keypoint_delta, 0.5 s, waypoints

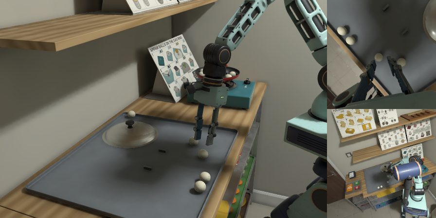R 128 514 968, -13 98 -11, -66 0 75, 42. Base. Camera 595, -1 39 92, 100 2 0

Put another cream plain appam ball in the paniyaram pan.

R498507485501500500501500500
